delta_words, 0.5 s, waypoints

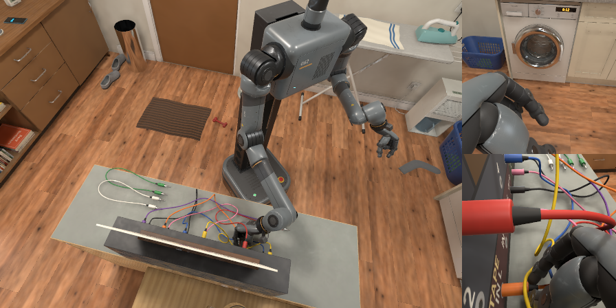R 88 1033 209, -15 83 -53, -79 23 57, 0, tips 17 36 123, 25 59 125, 6 44 73, -13 40 65. L 727 909 580, -1 82 -57, -97 -14 -19, 12, tips 17 -27 123, 25 -66 125, 6 -44 75, -13 -40 67. Base. Camera 1076, 4 85 52, 100 -5 0

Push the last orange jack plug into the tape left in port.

R right 1 down 2 near 1 tipaway 0 open 16t500488500i501511499m500500502r500500502 L near 1t500501500i500500500m500500499r500500500 B500500500
